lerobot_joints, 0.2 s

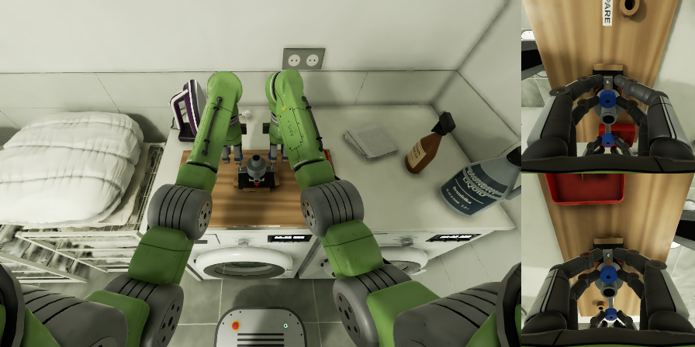R joints -15 22 57 30 125 142 -41, 600 -59 159, 0 0 -100, -100 -1 0, 12, tips 18 -14 146, 18 14 145, -18 20 146, -18 -20 147. L joints -12 18 64 28 55 -141 -113, 596 90 160, 0 0 -100, 100 1 0, 13, tips 18 16 145, 18 -14 145, -18 -20 147, -18 19 147. Torso joints 801. Base. Head 0 54. Camera 108 0 742, 58 0 -82, 0 -100 0
{"right_j1.pos": -15.0, "right_j2.pos": 22.3, "right_j3.pos": 57.5, "right_j4.pos": 30.2, "right_j5.pos": 124.6, "right_j6.pos": 141.8, "right_j7.pos": -40.7, "right_grip.pos": 10, "right_thumb_x.pos": 18.4, "right_thumb_y.pos": -14.2, "right_thumb_z.pos": 145.6, "right_index_x.pos": 18.4, "right_index_y.pos": 14.3, "right_index_z.pos": 145.4, "right_middle_x.pos": -18.4, "right_middle_y.pos": 20.1, "right_middle_z.pos": 146.3, "right_ring_x.pos": -18.4, "right_ring_y.pos": -19.8, "right_ring_z.pos": 146.6, "left_j1.pos": -12.0, "left_j2.pos": 18.0, "left_j3.pos": 63.6, "left_j4.pos": 28.4, "left_j5.pos": 54.7, "left_j6.pos": -141.3, "left_j7.pos": -112.8, "left_grip.pos": 11, "left_thumb_x.pos": 18.4, "left_thumb_y.pos": 15.5, "left_thumb_z.pos": 145.5, "left_index_x.pos": 18.4, "left_index_y.pos": -13.9, "left_index_z.pos": 145.2, "left_middle_x.pos": -18.4, "left_middle_y.pos": -20.1, "left_middle_z.pos": 146.7, "left_ring_x.pos": -18.4, "left_ring_y.pos": 19.5, "left_ring_z.pos": 146.8, "t1.pos": 800.6, "forward.pos": 0.0, "left.pos": 0.0, "turn_left.pos": 0.0, "pan.pos": -0.1, "tilt.pos": 54.4}

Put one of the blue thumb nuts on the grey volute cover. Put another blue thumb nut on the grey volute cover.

{"right_j1.pos": -14.9, "right_j2.pos": 22.1, "right_j3.pos": 56.2, "right_j4.pos": 31.1, "right_j5.pos": 125.5, "right_j6.pos": 140.7, "right_j7.pos": -39.9, "right_grip.pos": 10, "right_thumb_x.pos": 18.3, "right_thumb_y.pos": -14.6, "right_thumb_z.pos": 146.0, "right_index_x.pos": 18.4, "right_index_y.pos": 14.7, "right_index_z.pos": 144.8, "right_middle_x.pos": -18.4, "right_middle_y.pos": 16.2, "right_middle_z.pos": 145.1, "right_ring_x.pos": -18.4, "right_ring_y.pos": -15.8, "right_ring_z.pos": 145.3, "left_j1.pos": -12.0, "left_j2.pos": 17.7, "left_j3.pos": 62.7, "left_j4.pos": 29.1, "left_j5.pos": 54.0, "left_j6.pos": -140.4, "left_j7.pos": -113.6, "left_grip.pos": 11, "left_thumb_x.pos": 18.4, "left_thumb_y.pos": 15.3, "left_thumb_z.pos": 145.9, "left_index_x.pos": 18.4, "left_index_y.pos": -14.3, "left_index_z.pos": 145.8, "left_middle_x.pos": -18.4, "left_middle_y.pos": -14.6, "left_middle_z.pos": 144.7, "left_ring_x.pos": -18.4, "left_ring_y.pos": 14.6, "left_ring_z.pos": 144.7, "t1.pos": 800.6, "forward.pos": -0.1, "left.pos": 0.1, "turn_left.pos": 0.0, "pan.pos": 0.0, "tilt.pos": 54.4}
